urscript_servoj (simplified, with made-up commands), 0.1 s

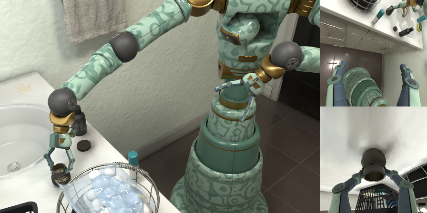R joints 44 56 -28 43 67 -57 -105, 445 -535 41, 42 -10 -90, 24 97 0, 26, tips 0 -18 95, 0 19 96. L joints 73 22 -74 108 -101 62 -52, 355 -106 180, 2 -65 -76, -68 -56 47, 83, tips 0 50 96, 0 -49 97. Torso joints 387. Camera 1020 -276 644, -82 -1 -58, 0 100 0
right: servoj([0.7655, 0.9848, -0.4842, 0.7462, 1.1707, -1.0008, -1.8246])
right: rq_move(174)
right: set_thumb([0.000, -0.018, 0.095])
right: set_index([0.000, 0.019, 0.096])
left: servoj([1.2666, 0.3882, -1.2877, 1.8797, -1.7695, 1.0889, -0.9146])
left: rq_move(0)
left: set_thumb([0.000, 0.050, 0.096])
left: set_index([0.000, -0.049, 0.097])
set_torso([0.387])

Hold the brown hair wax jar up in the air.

right: servoj([0.7581, 0.9974, -0.4820, 0.7729, 1.1711, -1.0109, -1.8077])
right: rq_move(221)
right: set_thumb([0.000, 0.012, 0.078])
right: set_index([0.000, -0.021, 0.067])
left: servoj([1.2625, 0.3832, -1.2877, 1.8709, -1.7644, 1.0811, -0.9420])
